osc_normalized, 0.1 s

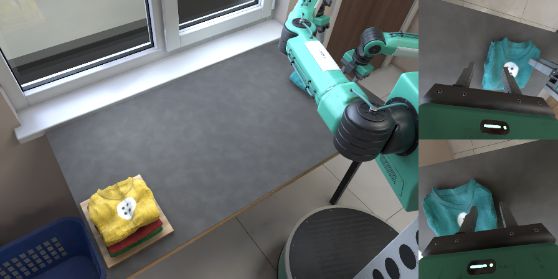R 563 -30 47, 15 8 -99, -90 -40 -17, 46. L 741 51 107, -25 -12 -96, -88 -40 27, 56. Base. Camera -366 686 921, 63 -12 -77, -16 -99 2

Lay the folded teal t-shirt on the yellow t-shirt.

[0.000, 0.000, -0.029, 0.000, 0.000, 0.000, 0.16, 0.000, 0.000, 0.000, 0.000, 0.000, 0.000, -0.02, 0.000, 0.000, 0.000]
